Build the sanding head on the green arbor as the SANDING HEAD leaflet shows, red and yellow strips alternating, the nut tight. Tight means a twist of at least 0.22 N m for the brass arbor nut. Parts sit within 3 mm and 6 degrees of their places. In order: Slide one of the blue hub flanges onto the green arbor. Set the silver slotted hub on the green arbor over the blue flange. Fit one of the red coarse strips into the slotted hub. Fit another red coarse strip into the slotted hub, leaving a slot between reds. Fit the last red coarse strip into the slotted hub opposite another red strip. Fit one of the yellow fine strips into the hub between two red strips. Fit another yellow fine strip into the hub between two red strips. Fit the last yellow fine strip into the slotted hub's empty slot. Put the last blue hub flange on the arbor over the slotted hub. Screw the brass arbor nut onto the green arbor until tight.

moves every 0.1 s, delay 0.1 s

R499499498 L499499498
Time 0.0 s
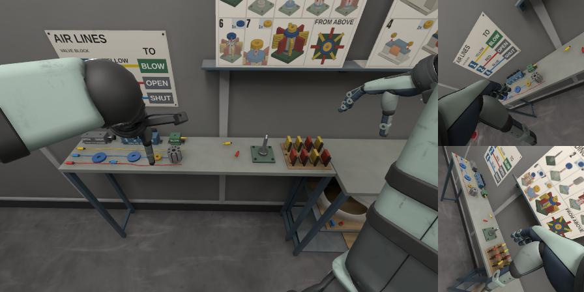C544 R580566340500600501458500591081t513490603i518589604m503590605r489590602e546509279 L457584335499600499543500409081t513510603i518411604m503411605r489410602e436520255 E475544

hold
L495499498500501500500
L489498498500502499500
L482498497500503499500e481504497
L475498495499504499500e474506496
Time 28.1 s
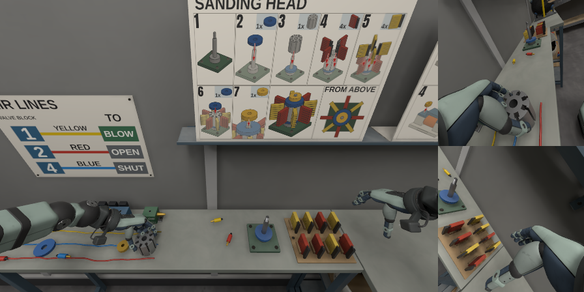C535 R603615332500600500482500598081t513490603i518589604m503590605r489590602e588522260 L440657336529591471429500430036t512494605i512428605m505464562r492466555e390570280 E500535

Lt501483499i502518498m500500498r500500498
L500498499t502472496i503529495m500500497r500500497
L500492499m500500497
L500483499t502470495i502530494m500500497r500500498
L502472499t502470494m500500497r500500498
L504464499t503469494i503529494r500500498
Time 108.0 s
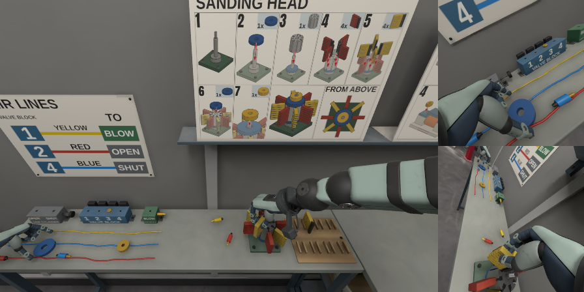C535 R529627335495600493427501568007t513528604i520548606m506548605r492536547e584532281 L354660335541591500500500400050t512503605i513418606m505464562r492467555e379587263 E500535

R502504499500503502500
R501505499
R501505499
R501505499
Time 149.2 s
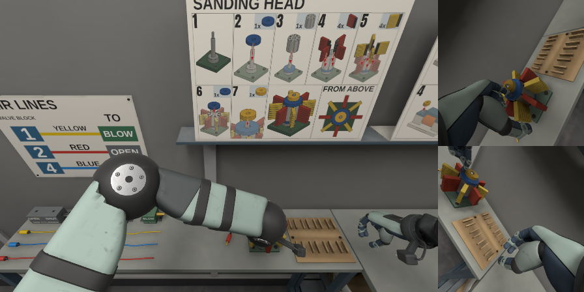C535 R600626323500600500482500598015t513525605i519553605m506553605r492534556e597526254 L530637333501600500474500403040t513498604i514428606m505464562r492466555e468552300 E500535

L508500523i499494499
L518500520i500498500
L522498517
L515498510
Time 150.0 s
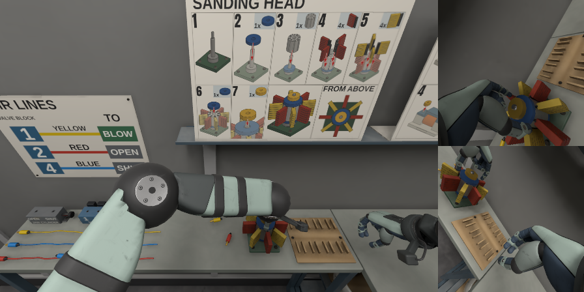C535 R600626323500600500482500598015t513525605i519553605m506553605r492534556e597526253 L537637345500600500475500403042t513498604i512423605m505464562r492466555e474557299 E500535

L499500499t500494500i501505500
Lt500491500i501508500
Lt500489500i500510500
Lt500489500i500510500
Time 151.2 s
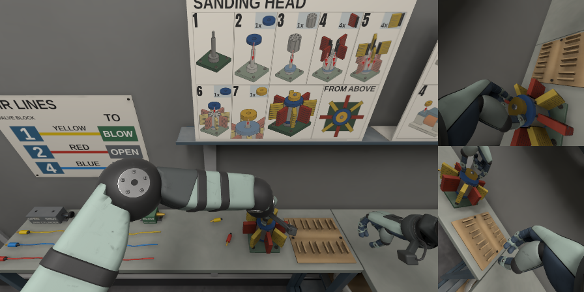C535 R600626323500600500482500598015t513525605i519553605m506553605r492534556e597526253 L537637345500600500450500414017t513482604i512441605m505464560r492466553e467556302 E500535

L499498499500518499500m500500497r500500498
L499498499500518499500r500500498
L499498499500518500500m500500497r500500498
L499498499500518500500
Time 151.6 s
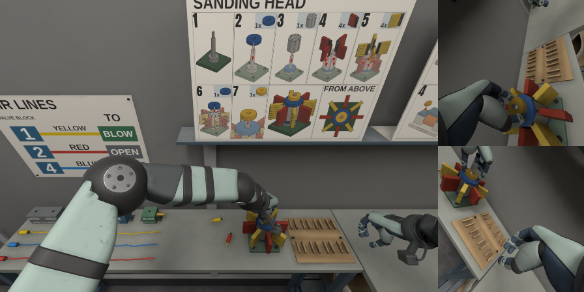C535 R600626323500600500482500598015t513525605i519553605m506553605r492534556e597526253 L537637345500600500429500430017t514482604i513441605m505464557r492466551e461556303 E500535

L499498499500518500500m500500498r500499498
L499498499501518500500
L499498498501518500500
L498498499500518499500m500499499r500499499
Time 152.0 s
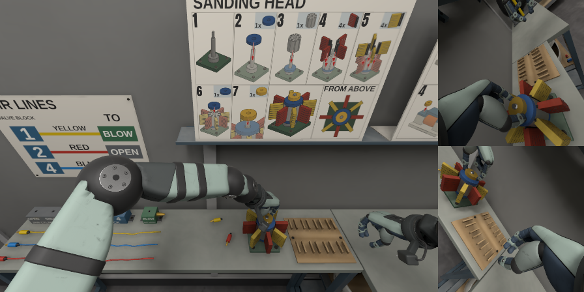C535 R600626323500600500482500598015t513525605i519553605m506553605r492534556e597526253 L537637345500600500413500451017t514482604i513441605m505464554r492466549e459557304 E500535

L498498499500518499500
L498498499500514500500
L499498498500509500500t500466486i506534484m500499499r500499499
L499498498500506500500
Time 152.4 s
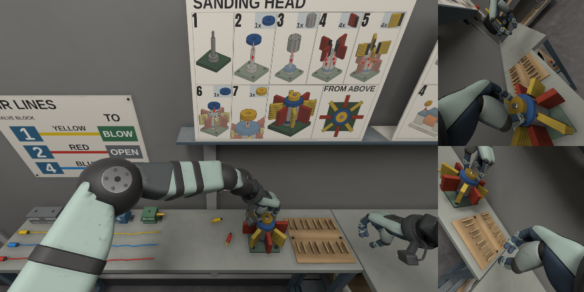C535 R600626323500600500482500598015t513525605i519553605m506553605r492534556e597526253 L537637345500600500404500473017t515482604i513441605m505463553r492465548e458559304 E500535

L498498498500506500500
L498498498500506500500
L498498498500507500500
L498498498500507500500t498467486
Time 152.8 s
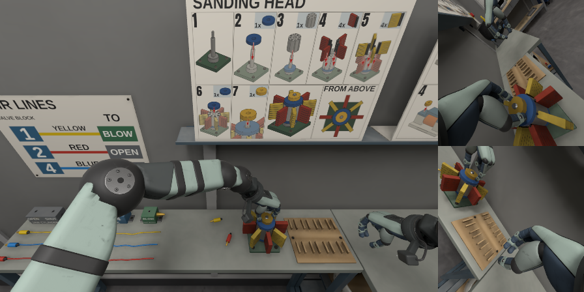C535 R600626323500600500482500598015t513525605i519553605m506553605r492534556e597526253 L537637345500600500402500481018t515481604i512440605m505462552r492464547e459560305 E500535

L498498498500506500500
L498498498500506500500
L498498498500507500500
L498498498500507500500
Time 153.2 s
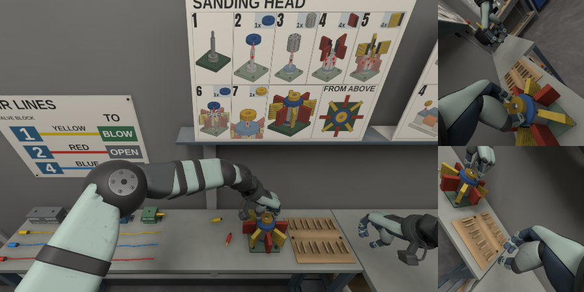C535 R600626323500600500482500598015t513525605i519553605m506553605r492534556e597526253 L537637345500600500401500490017t515481604i512440605m505462552r492464547e459560305 E500535

L498498498500506500500
L498498498500506500500t497467487i507535484
L498498498500506500500
L498498498500505500500
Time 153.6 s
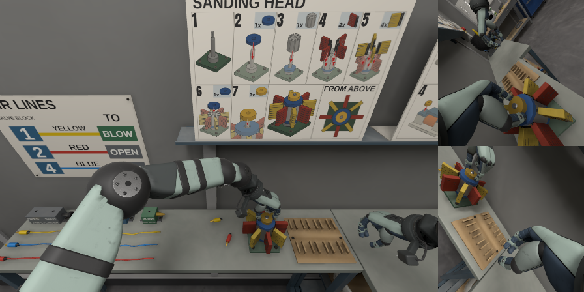C535 R600626323500600500482500598015t513525605i519553605m506553605r492534556e597526253 L537637345500600500400500499017t515481604i512440605m505462552r492464547e460561305 E500535

L498498498500505500500
L498498498500505500500
L498498498500505500500t495467487i506536483
hold
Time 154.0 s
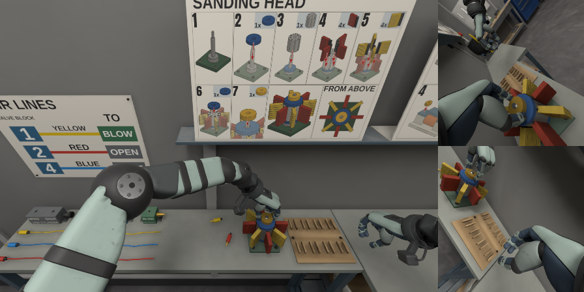C535 R600626323500600500482500598015t513525605i519553605m506553605r492534556e597526253 L537637345500600500400500505017t515481604i512440605m505462552r492464547e461562305 E500535

hold
Lt498475491i505528489
Lt498491498i501510498
Lt501500500i501500500
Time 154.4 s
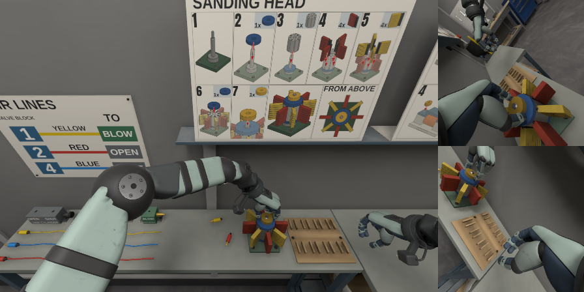C535 R600626323500600500482500598015t513525605i519553605m506553605r492534556e597526253 L537637345500600500400500507018t515481604i512440605m505462552r492464547e462562305 E500535

L498497499t500501500i501500500
L499492499t500501500i501500500
L498486498
L495481496500499500500t500503500i500499500
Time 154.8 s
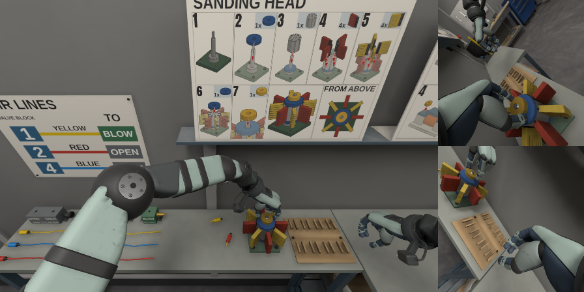C535 R600626323500600500482500598015t513525605i519553605m506553605r492534556e597526253 L537635345500600500400500508021t515483604i512437606m505462552r492464547e462562305 E500535

L491479494500497500500t499507500i500495500m500501503r500501502
L483481490500493500500t498509500i500492500m500501506r500501504e477483497
L475483486500489500500t498508500i500492500m500502506r500501504
L465487481500485500500t498504500i500496500m500500506r500501505
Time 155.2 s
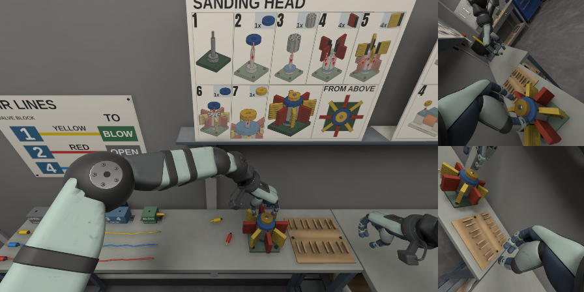C535 R600626323500600500482500598015t513525605i519553605m506553605r492534556e597526253 L532627343500600500400500500030t514490604i512431606m505463557r492465550e456555303 E500535

L459490477500482500500m500500504r500501504
L456491475500480500500r500501504
L456492474500480500500
L456492474499480500500m500500501e457486480
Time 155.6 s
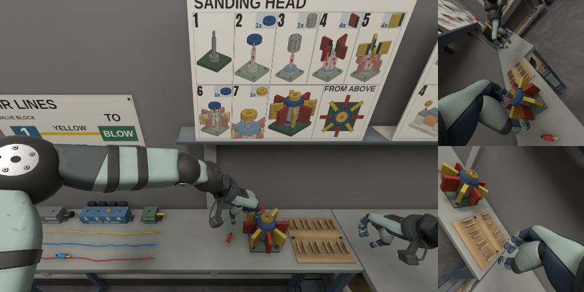C535 R600626323500600500482500598015t513525605i519553605m506553605r492534556e597526253 L515623333500600501404501473034t513493604i512429606m505464561r492466555e437545298 E500535

L456493475499480500500e460488478
L457493476500481500500e464489476
L459493477500482501500e468490475
L465494480499485501500e474492477
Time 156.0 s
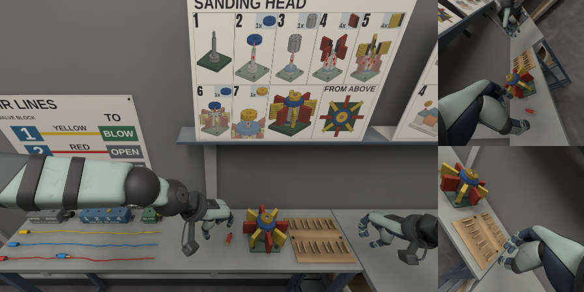C535 R600626323500600500482500598015t513525605i519553605m506553605r492534556e598526253 L497620323501600501415501447034t513493604i512429606m505464562r492466556e420539289 E500535

L473495484499488500500e481494481
L484497491500493500500e490497490
hold
hold
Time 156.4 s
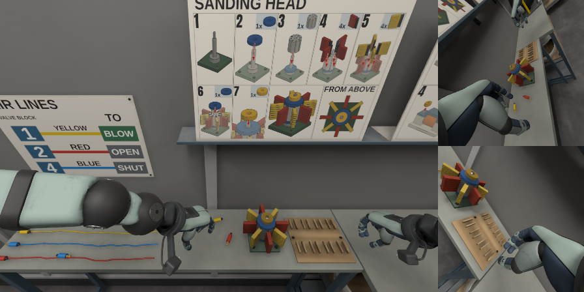C535 R600626323500600500482500598015t513525605i519553605m506553605r492534556e598526254 L488619318501600500424501435034t513493604i512429606m505464562r492466556e411537281 E500535

hold
hold
hold
L499499498
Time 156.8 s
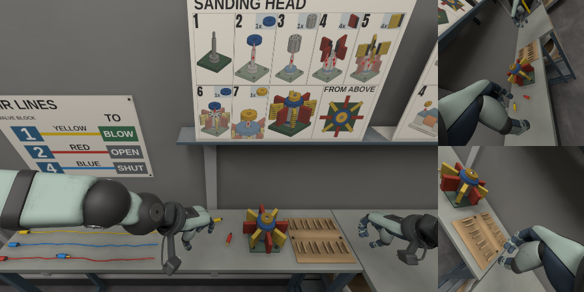C535 R600626323500600500482500598015t513525605i519553605m506553605r492534556e598526253 L488619318500600500424500435034t513493604i512429606m505464562r492466556e411537281 E500535

hold
hold
hold
hold
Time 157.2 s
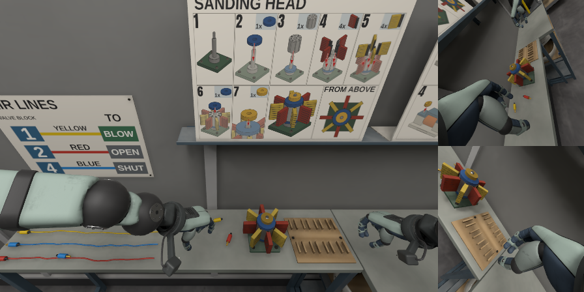C535 R600626323500600500482500598015t513525605i519553605m506553605r492534556e598526253 L488619318500600500424500435034t513493604i512429606m505464562r492466556e411537280 E500535

hold
hold
hold
hold
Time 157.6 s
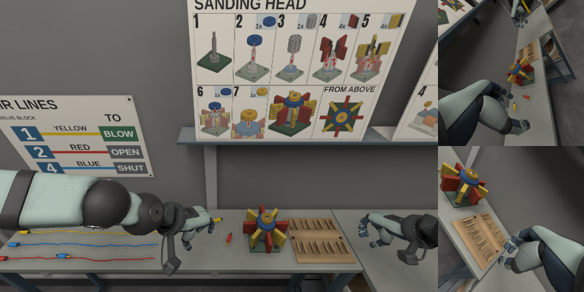C535 R600626323500600500482500598015t513525605i519553605m506553605r492534556e598526253 L488619318500600500424500435034t513493604i512429606m505464562r492466556e411537280 E500535

done
